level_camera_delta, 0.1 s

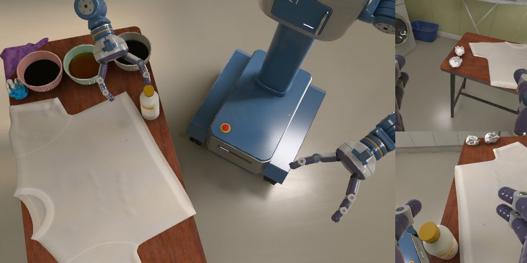R -127 939 555, 43 48 -77, -89 7 -45, 93, tips 0 -58 146, 12 52 147, -12 52 147. L 336 851 251, -78 31 -54, -58 -2 82, 126, tips 0 75 145, 12 -74 147, -12 -74 147. Camera 1886, 6 91 42, 100 -7 0

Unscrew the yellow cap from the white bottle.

R507501503519505504484t500507500i500488500m500488500 L500500500500500500500
